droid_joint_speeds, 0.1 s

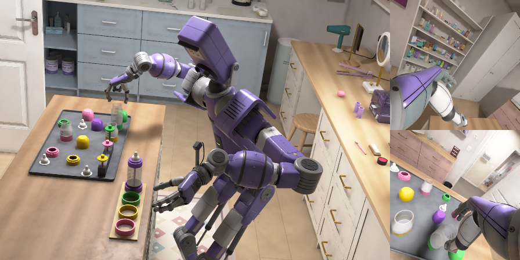R joints 141 129 -100 134 60 -81 42, 273 -511 154, 0 0 -100, 78 -63 0, 59, tips 15 9 125, 23 83 125, 7 83 126, -10 40 66. L joints -22 79 48 132 24 -53 141, 512 380 258, 82 -40 -42, -44 -90 0, 80, tips 15 1 124, 24 -95 126, 6 -94 126, -10 -40 66. Torso joints 438. Base. Camera 1128 1507 1155, -48 -75 -46, -86 49 10

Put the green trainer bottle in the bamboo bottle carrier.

[0.09, 0.08, -0.33, -0.03, -0.23, 0.17, 0.00, 0.46, 0.001, 0.016, 0.000, 0.000, -0.022, 0.000, 0.000, -0.027, 0.000, 0.000, 0.000, 0.000, 0.01, 0.00, 0.01, 0.00, 0.02, -0.01, -0.01, 0.16, 0.000, 0.000, 0.000, 0.000, 0.000, 0.000, 0.000, 0.000, 0.000, 0.000, 0.000, 0.000, -0.004, 0.000, 0.000, 0.00]
